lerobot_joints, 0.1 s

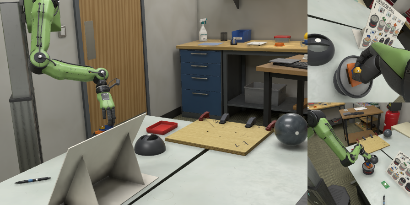R joints -17 35 94 -78 98, 307 -463 883, 0 5 -100, 5 -100 -5, 17, tips 17 30 125, 23 61 124, 6 62 125, -10 41 60. Torso joints 904. Base. Camera 132 -2298 1446, 20 95 -25, 97 -22 -5
{"j1.pos": -17.3, "j2.pos": 35.4, "j3.pos": 94.4, "j4.pos": -78.3, "j5.pos": 97.6, "grip.pos": 18, "thumb_x.pos": 17.1, "thumb_y.pos": 29.6, "thumb_z.pos": 124.5, "index_x.pos": 22.9, "index_y.pos": 61.1, "index_z.pos": 124.0, "middle_x.pos": 5.8, "middle_y.pos": 61.8, "middle_z.pos": 124.9, "ring_x.pos": -10.3, "ring_y.pos": 41.2, "ring_z.pos": 59.5, "t1.pos": 904.2, "forward.pos": 0.0, "left.pos": 0.0, "turn_left.pos": 0.0}

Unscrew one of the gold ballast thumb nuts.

{"j1.pos": -26.3, "j2.pos": 40.5, "j3.pos": 96.8, "j4.pos": -57.0, "j5.pos": 81.7, "grip.pos": 2, "thumb_x.pos": 14.1, "thumb_y.pos": 44.4, "thumb_z.pos": 120.4, "index_x.pos": 22.5, "index_y.pos": 59.8, "index_z.pos": 123.5, "middle_x.pos": 6.1, "middle_y.pos": 58.0, "middle_z.pos": 123.3, "ring_x.pos": -10.3, "ring_y.pos": 42.0, "ring_z.pos": 56.9, "t1.pos": 904.2, "forward.pos": 0.0, "left.pos": 0.0, "turn_left.pos": 0.0}
